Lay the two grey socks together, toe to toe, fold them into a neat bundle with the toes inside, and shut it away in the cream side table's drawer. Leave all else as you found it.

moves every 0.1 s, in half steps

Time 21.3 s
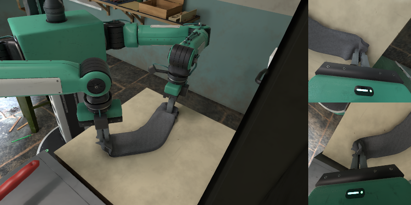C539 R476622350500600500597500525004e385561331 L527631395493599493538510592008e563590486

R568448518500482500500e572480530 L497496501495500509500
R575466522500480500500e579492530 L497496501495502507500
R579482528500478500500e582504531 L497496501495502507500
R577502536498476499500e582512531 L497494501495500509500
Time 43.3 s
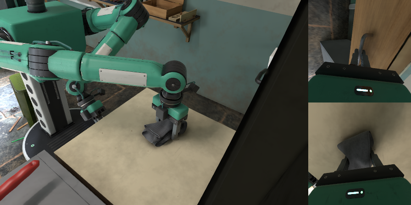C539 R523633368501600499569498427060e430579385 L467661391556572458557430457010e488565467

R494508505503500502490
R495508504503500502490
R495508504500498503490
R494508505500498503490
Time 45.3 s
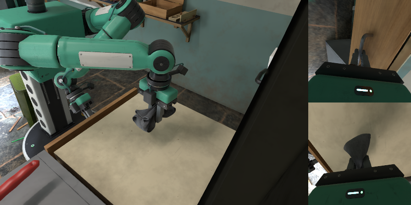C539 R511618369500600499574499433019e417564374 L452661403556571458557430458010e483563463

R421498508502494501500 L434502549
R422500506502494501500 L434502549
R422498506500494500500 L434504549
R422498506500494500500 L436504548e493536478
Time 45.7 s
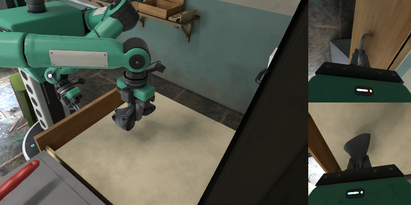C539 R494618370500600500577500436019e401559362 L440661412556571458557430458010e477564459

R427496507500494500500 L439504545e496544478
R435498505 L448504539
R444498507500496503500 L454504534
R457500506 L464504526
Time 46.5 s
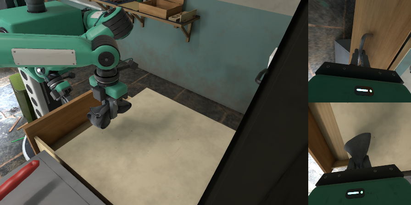C539 R477618371500600500580500440019e385557354 L427661421556571458557430458010e473570453

hold
hold
hold
R481498516
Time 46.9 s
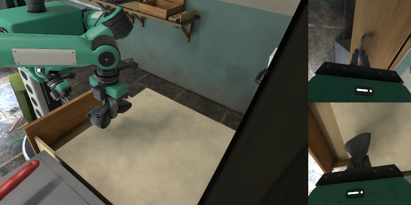C539 R476618371500600500580500440019e385556354 L427661421556571458557430458010e473570453

R458498532e475488494
R437496548
R422498558
R416502563
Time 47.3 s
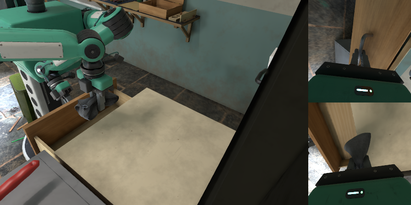C539 R463618382501600500580500440019e377554352 L427661422556571458557430457010e473570453

R416508563e453488491
R421528559
R430550554
R452578537
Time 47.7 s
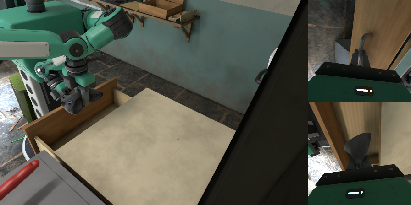C539 R447626393500600500580500440019e368553349 L427661422556571458557430457010e473570453

R474596523e514532488
R490604510
R497606505
R499606502498500499500
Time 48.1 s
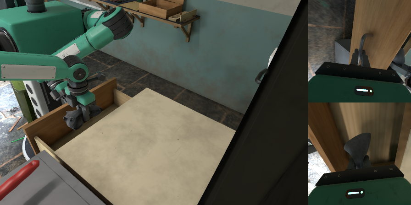C539 R445648395500600501580501440019e372561346 L427661422556571458557430457010e473570453

R500604500e535546493
R500590500e531538498
R499576502
R499556502
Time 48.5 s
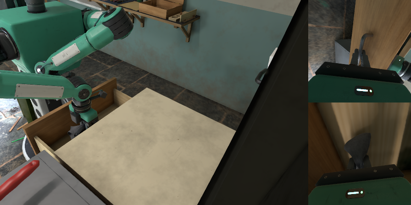C539 R445667395500600500580500440019e378569345 L427661422556571458557430457010e473571453

R500540503
R500532503
R500528503
R500518500
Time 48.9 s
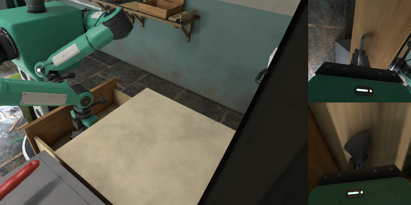C539 R445674395500600500580500440019e380574345 L427661422556571458557430457010e473571453

R500508500500500500539
R499502502
R499500502500500500540
R499496502500500500540
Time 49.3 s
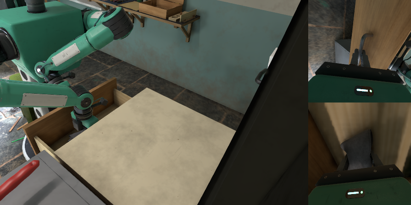C539 R445674395500600500580500440072e381575345 L427661422556571458557430457010e473571453

R499490502500500500528
R499476502
R499462502
R499438502
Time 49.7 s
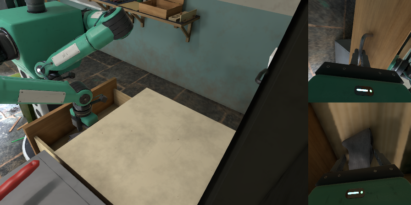C539 R445669395500600500580500440090e379573345 L427661422556571458557430457010e473571453

R499414504e478454507
R499392504e473444510
R499378504e467444511
R499374502e465448512
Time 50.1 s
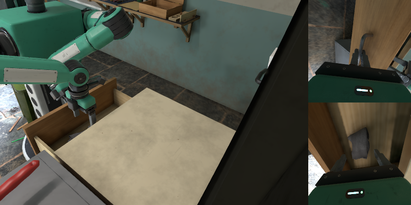C539 R445646395500600500580500440090e373562346 L427661422556571458557430457010e473571453

R497372500e466450513
R495372497e466454513
R493374490e460458511
R486378478e459466510
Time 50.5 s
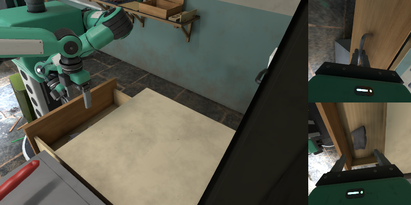C539 R444620393501600500580500440090e364552349 L427661422556571458557430457010e473570453

R482384470e457472509
R480402469e462480505
R483426476e472486505
R490458486
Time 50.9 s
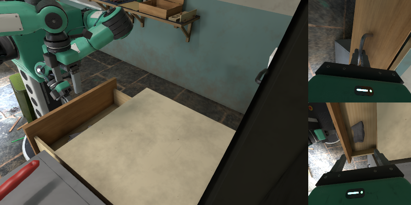C539 R441601387501600500580500440090e355547350 L427661422556571458557430457010e473570453

hold
hold
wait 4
R500498503
hold
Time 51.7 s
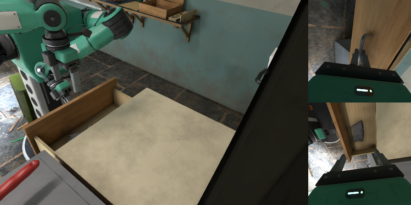C539 R441601386500600500580500440090e355547351 L427661422556571458557430457010e473570453

hold
hold
L505504496
L518504486
L538502471
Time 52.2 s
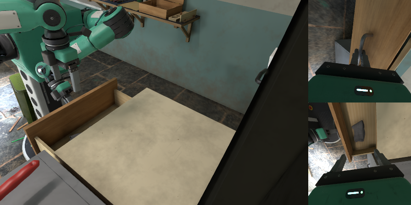C539 R440601387500600500580500440090e355547351 L429661420556572458557430457010e474570454

L556502459
L567502450
L573502446e539492532
L574502444e537494531
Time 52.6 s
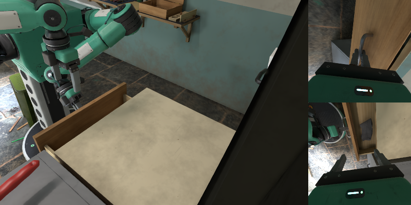C539 R441601386500600500580500440090e355547351 L442661410555572458557431457010e482569460

L574502444e534498529
L575502443e530502526
L574502444e525502523
L567502450e522506518
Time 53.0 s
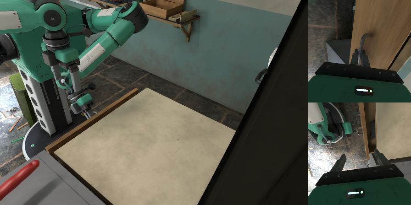C539 R441601386500600500580500440090e355547351 L457661399555572458558431457010e488568465

L557502457e517504514
L545502468
L532502476
L524502483
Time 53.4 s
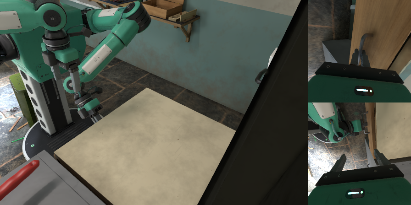C539 R441601386500600500580500440090e355547351 L465661394556572459558431457010e490568468

L520502485
L519502487
L516502487
L511502491
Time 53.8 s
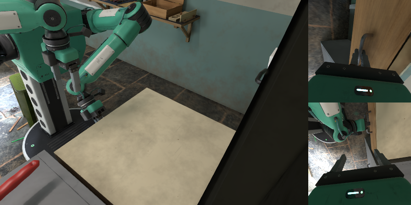C539 R441601386500600500580500440090e355547351 L468661391556572459558431457010e491569468

L505502496498500499510
L501502498498500499508
L500502500500500500519
L495498507
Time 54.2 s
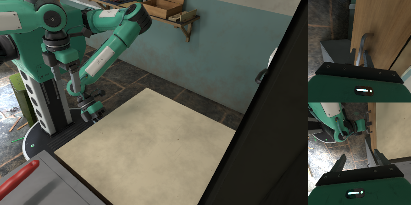C539 R441601386500600500580500440090e355547351 L467662391555572459558431456031e491569468

L494494508
R499498504 L486482512
L476470520
L463454528
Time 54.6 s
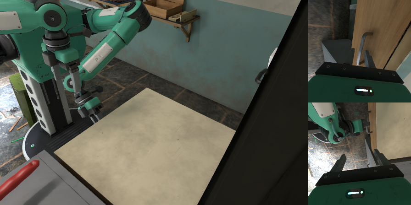C539 R441601386500600500580500440090e355547351 L464657394556572458557430457032e491567469

L455444536500500500522e487458508
L446444542e482456504
L442450544500500500526e482462502
L446460542
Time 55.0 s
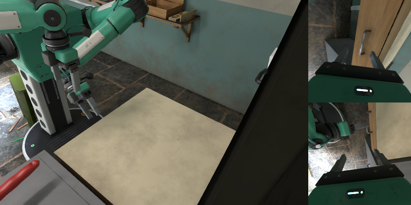C539 R441601386500600500580500440090e355547351 L453647402555572458557430457070e487559470

L456468535
L473482520
L491492509
L498498503
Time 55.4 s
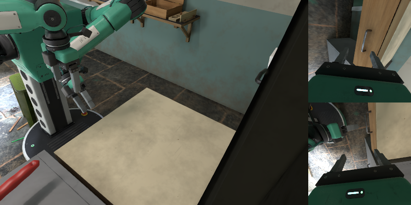C539 R441601386500600500580500440090e355547351 L448643406556572458558430457070e485556470

hold
hold
hold
hold
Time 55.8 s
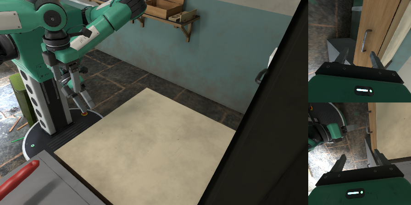C539 R441601386500600500580500440090e355547351 L448643406556572458558431457070e485556470

hold
hold
hold
hold
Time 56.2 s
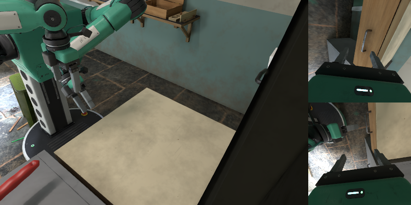C539 R441601386500600500580500440090e355547351 L448643406556572458558431457070e485556470

done
